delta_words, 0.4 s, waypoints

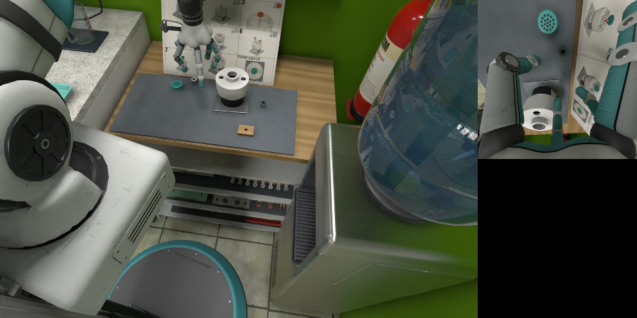R -119 590 774, 3 100 2, 90 -3 43, 78, tips 0 -53 147, 113 -37 129, 26 35 147, -25 35 147, -113 -37 129. Base. Camera 704, 1 83 55, 100 -2 0

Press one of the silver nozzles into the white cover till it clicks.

R left 30 down 32 away 18 tipaway 1 ccw 12 close 34t500517499i500500500m489485499r511484499l501500500 B500500500
